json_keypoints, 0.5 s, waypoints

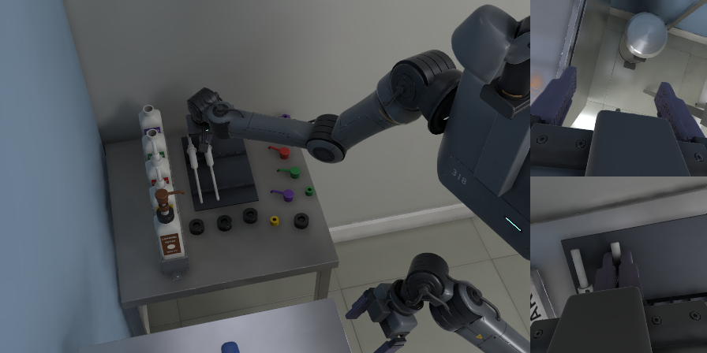R 244 -790 785, -11 -27 -96, -92 39 0, 7. L 350 -3 976, 47 -15 -87, -30 -96 0, 94. Base. Camera 864 371 2243, -36 -51 -78, -81 58 0
{"right": {"points": [257.5, -757.7, 899.8, 256.3, -795.4, 785.0, 231.2, -784.7, 785.0]}, "left": {"points": [292.8, 14.8, 1080.0, 332.8, -57.2, 975.7, 366.5, 51.7, 975.8]}, "base": [0.0, 0.0, 0.000]}

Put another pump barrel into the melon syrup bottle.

{"right": {"points": [261.3, -693.2, 1032.4, 286.9, -776.3, 949.1, 267.2, -774.7, 943.9]}, "left": {"points": [292.9, 15.0, 1080.0, 332.9, -56.9, 975.7, 366.6, 52.0, 975.8]}, "base": [0.1, 0.2, 0.000]}
